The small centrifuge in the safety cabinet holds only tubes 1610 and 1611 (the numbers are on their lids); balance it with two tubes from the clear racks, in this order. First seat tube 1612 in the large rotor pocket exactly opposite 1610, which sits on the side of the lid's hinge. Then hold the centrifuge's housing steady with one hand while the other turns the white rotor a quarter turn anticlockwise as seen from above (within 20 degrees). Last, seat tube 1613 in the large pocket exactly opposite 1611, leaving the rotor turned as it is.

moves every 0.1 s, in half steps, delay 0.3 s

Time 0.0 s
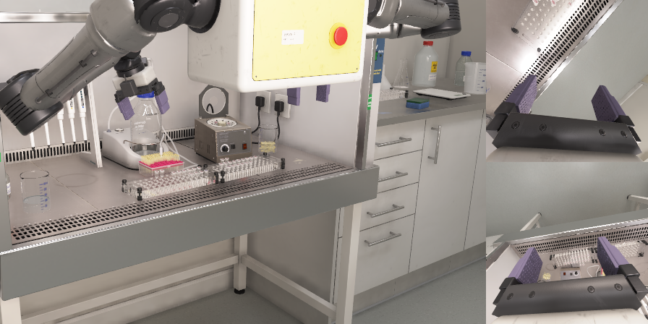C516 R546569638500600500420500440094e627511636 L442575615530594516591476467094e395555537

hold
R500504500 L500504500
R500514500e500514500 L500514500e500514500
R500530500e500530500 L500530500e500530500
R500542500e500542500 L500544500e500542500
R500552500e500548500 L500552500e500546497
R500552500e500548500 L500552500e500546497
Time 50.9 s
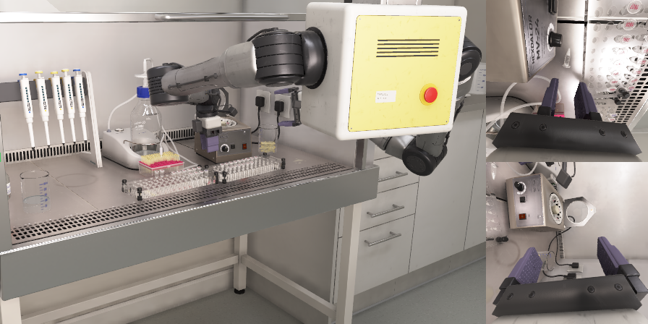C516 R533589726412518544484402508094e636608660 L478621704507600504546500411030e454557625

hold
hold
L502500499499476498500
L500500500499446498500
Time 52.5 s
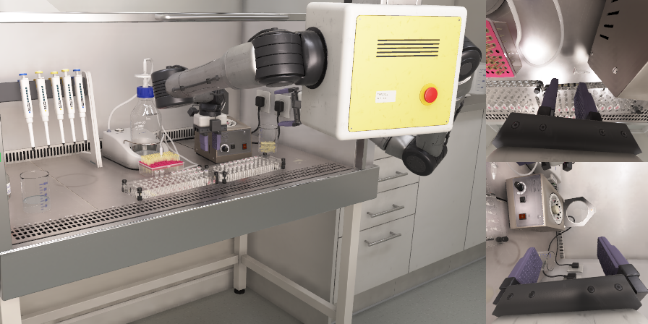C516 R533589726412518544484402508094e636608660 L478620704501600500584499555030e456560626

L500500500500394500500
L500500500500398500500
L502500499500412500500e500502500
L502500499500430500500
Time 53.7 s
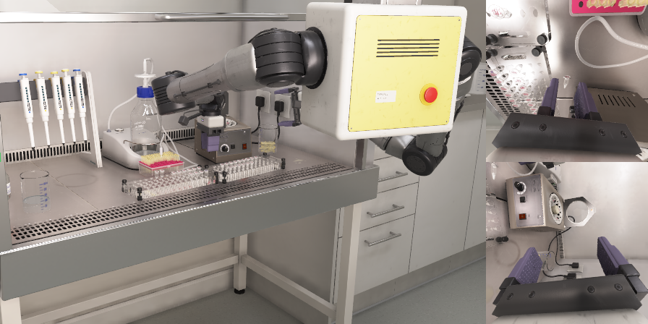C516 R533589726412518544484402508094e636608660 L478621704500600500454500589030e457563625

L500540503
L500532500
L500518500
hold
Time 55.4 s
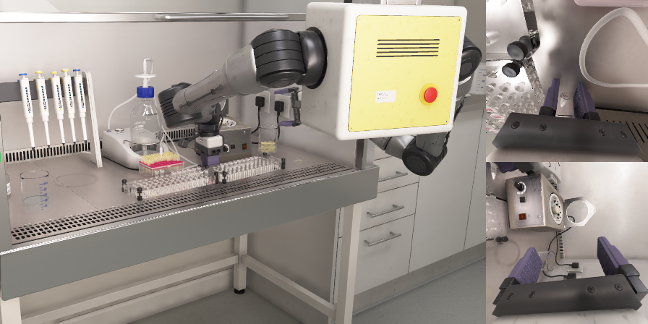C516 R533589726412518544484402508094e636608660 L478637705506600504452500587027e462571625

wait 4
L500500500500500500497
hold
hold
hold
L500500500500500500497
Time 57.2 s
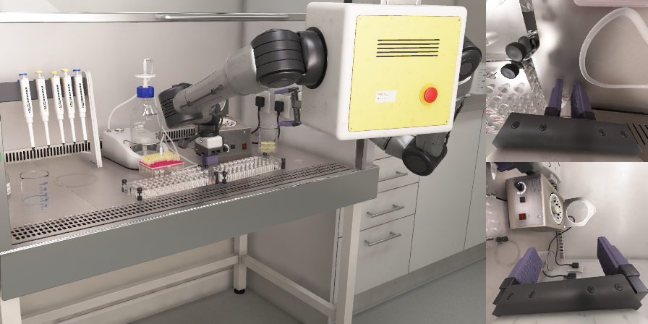C516 R533590726412518544484402508094e636608660 L478637705506600503452500587017e462571625

R525504469 L500436500503512510500
R526504468 L500428503502516516500
R528506467 L502430509503520520500
R526504468 L504438515504524522500
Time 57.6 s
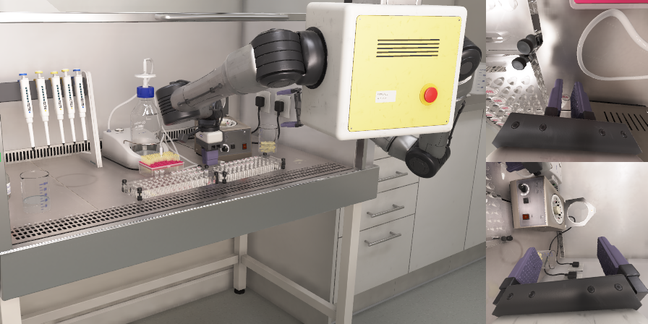C516 R535590722412518544484402508094e638609658 L478631705504600503454499589017e460569625

R523502473 L508446517504526522500
R517502480 L506448518502526523500
R509502488 L505448521502526523500
L505450521503526525500
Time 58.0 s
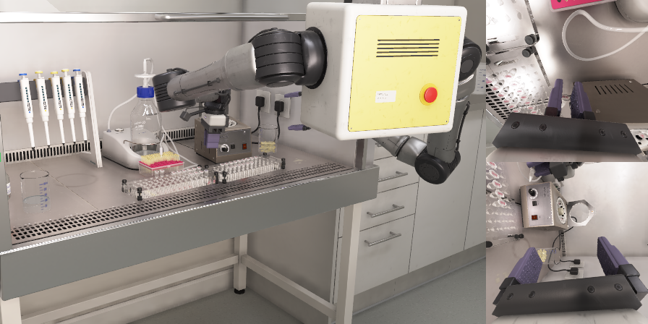C516 R541591716412518544484402508094e643612653 L478617707490599507469491595017e457561626

R500500500 L507454522505526524500
L508462524502524523500
L507466527502524523500
L509470528505526524500
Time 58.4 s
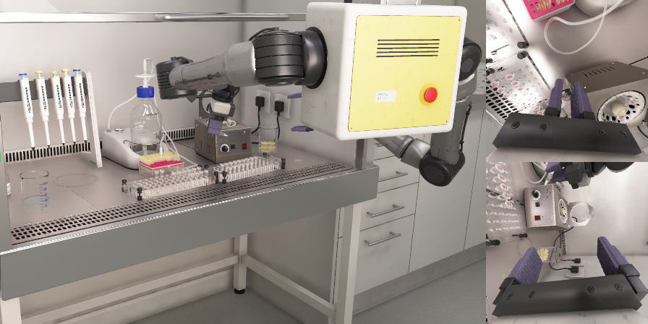C516 R543591714412518544484402508094e646613650 L479607711474596512490485598017e459554630

L508476531505526524500
L508480531502526523500
L509482533502526523500
L509482536505526524500
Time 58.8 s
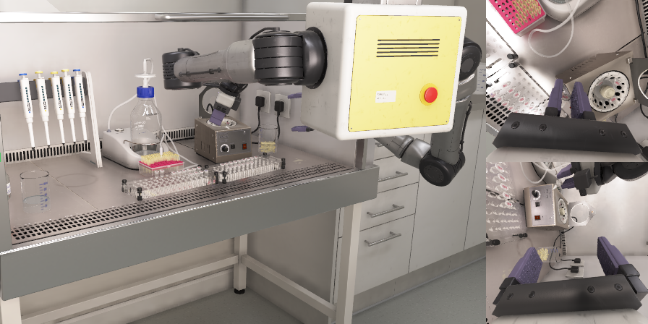C516 R543591714412518544484402508094e646613650 L481600717461590521511482598017e462549634

L510486537505526524500
L510490537505524524500
L510490537505524524500
L510490537502526523500
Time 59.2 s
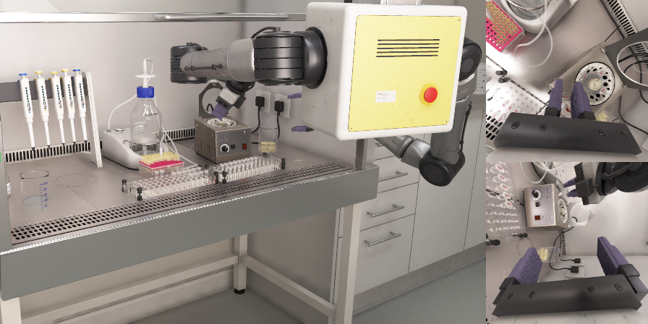C516 R543591714412518544484402508094e646613650 L483596724451582531532484593017e466546638

L513490538502526523500
L512490536504526522500
L512490536504524522500
L509490533505522521500
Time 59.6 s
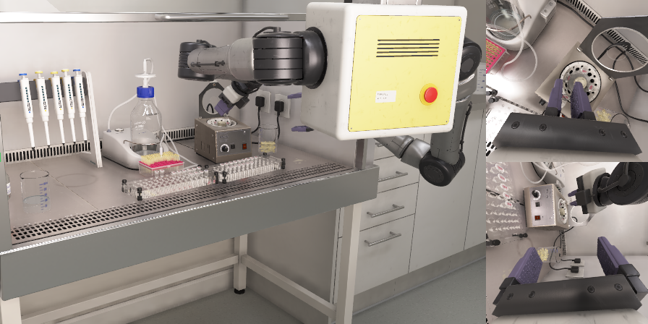C516 R543591714412518544484402508094e646613650 L485594732445572542551489585017e471544642

L509492526504518515500
L505494516503512510500
hold
L501500502
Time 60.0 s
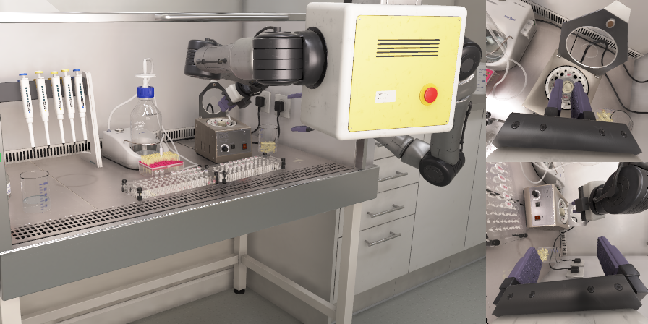C516 R543591714412518544484402508094e646613650 L487592739443562554566496575017e476543644

L500500500500500500500
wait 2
L496518505
L493534510499498498500
L494540509496496498500
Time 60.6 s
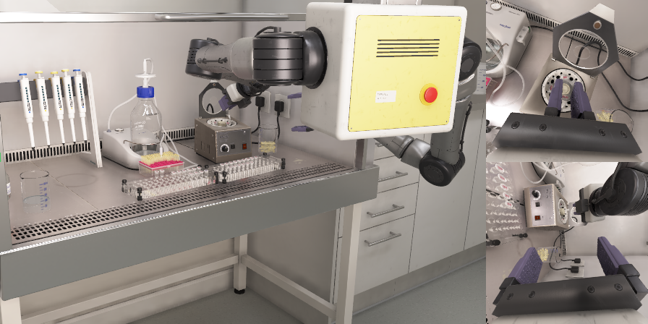C516 R543591714412518544484402508094e646613650 L488591741443559556569498572017e477543645

L498536507
L501532502
L505524496
L508520494
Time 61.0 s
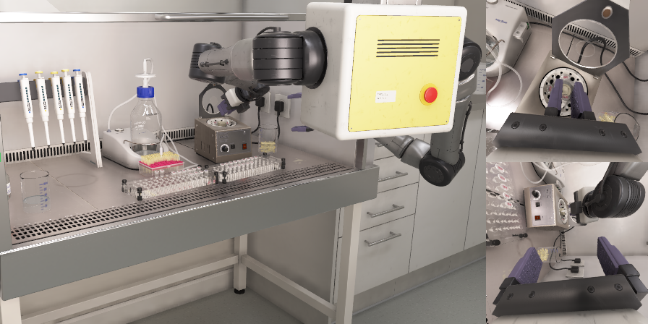C516 R543591714412518544484402508094e646613650 L487597742442561555568498573017e480546646

L506516495
L505514496
L503512498
L502512496
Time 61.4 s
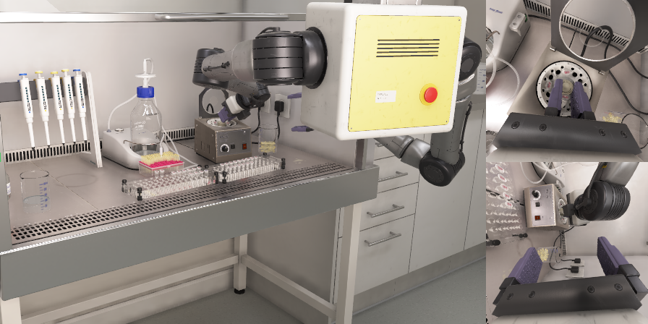C516 R543591714412518544484402508094e646613650 L487602742442561554568498574017e482550646

L500506497
hold
hold
hold
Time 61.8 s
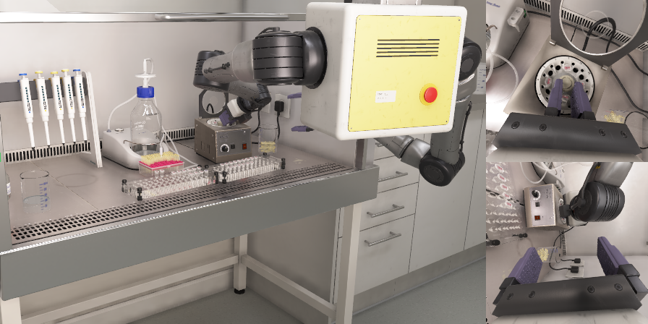C516 R543591714412518544484402508094e646613650 L489605741442561554568498574017e482551646

hold
hold
L497500502
hold
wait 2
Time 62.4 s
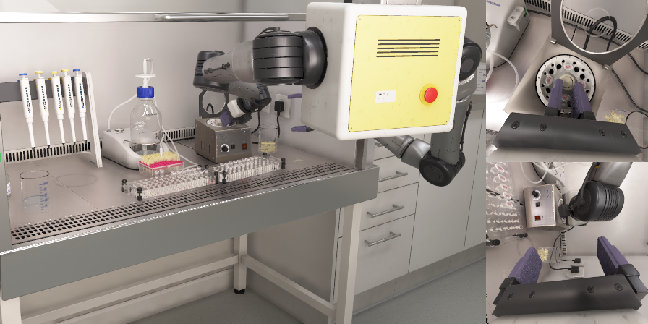C516 R543591714412518544484402508094e646613650 L489605741442561554568498574017e482551646

L500500500500500500508
hold
hold
hold
L502488499500500500540
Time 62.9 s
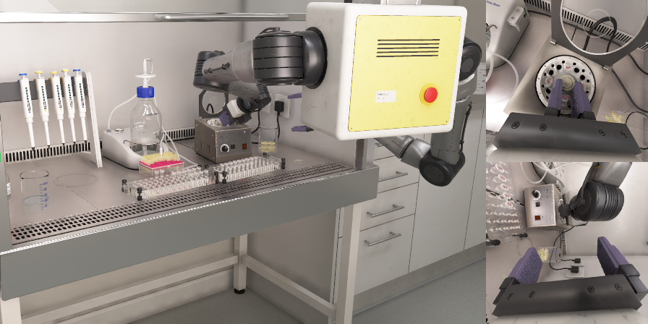C516 R543591714412518544484402508094e646613650 L488605741442561554568498574017e482551646

L502466496500500500540e488472501
L508444484499504498540
L517434465494510495540
L525438454488520491540
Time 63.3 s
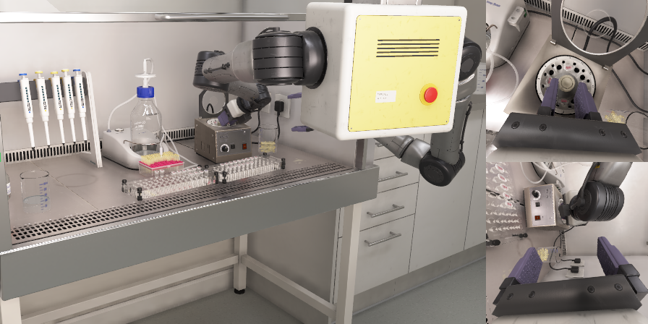C516 R543591714412518544484402508094e646613650 L488604741442561554568498574034e482551646

L527452453486526491533
L528464457483528490500
L529470459483530490500
L524474465486526491500
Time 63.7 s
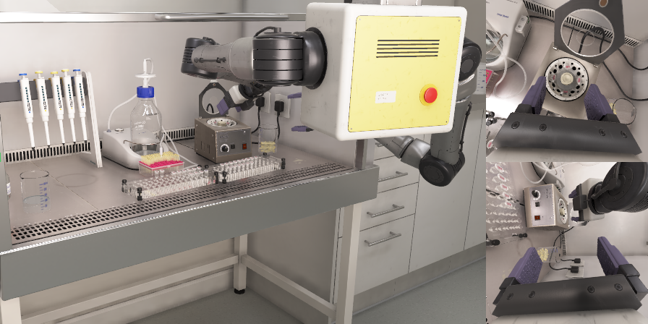C516 R543591714412518544484402508094e646613651 L492592735449565556573499568070e473541643

L517482475490518493500
L510490487494510495500
L505496494
hold
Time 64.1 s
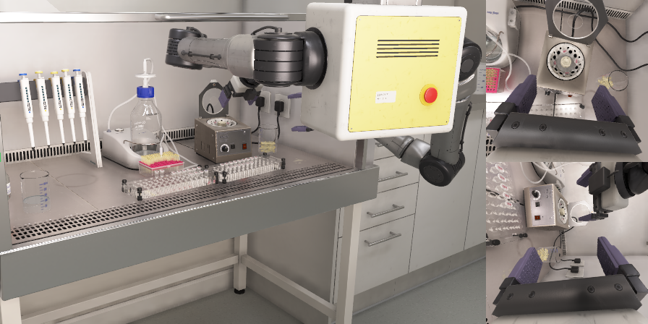C516 R543591714412518544484402508094e646613650 L497585727465574557585500553094e464535637

L500500500
hold
hold
hold
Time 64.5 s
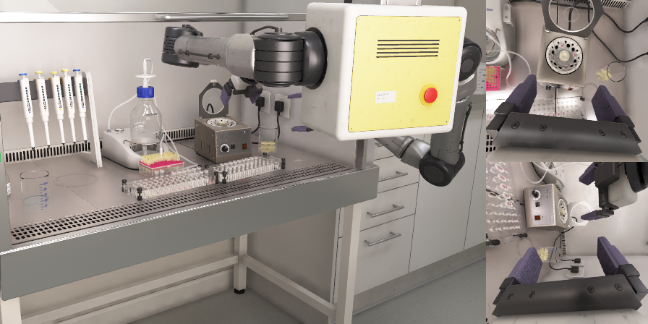C516 R543591714412518544484402508094e646613650 L499584725469576557587500549094e462534636

hold
hold
hold
hold
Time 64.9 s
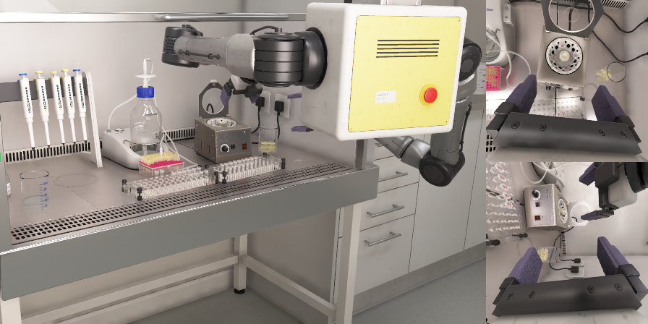C516 R543591714412518544484402508094e646613650 L499584725469576556587500549094e462534636

hold
hold
hold
hold
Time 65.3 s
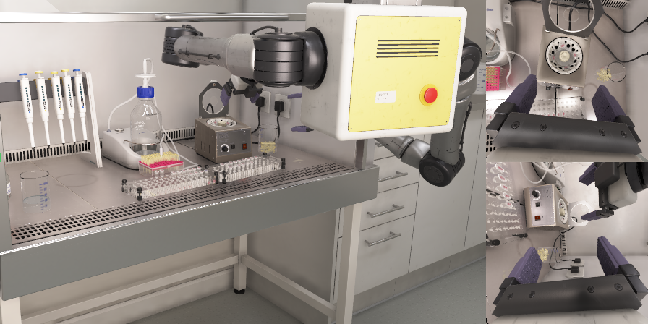C516 R543591714412518544484402508094e646613650 L499584725469576556587500549094e462534636

done
